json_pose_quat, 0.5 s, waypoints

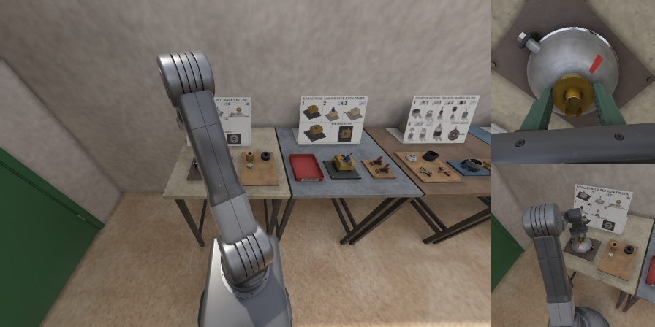R 567 189 946, 0 0 -100, -73 68 0, 47. Camera -86 0 1537, 71 -1 -71, -1 -100 0
{"arm": {"position": [0.567, 0.189, 0.946], "rotation": [0.001, 0.398, -0.917, 0.001], "gripper": 0.047}}

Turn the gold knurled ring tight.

{"arm": {"position": [0.567, 0.188, 0.948], "rotation": [0.001, 0.396, -0.918, 0.001], "gripper": 0.064}}
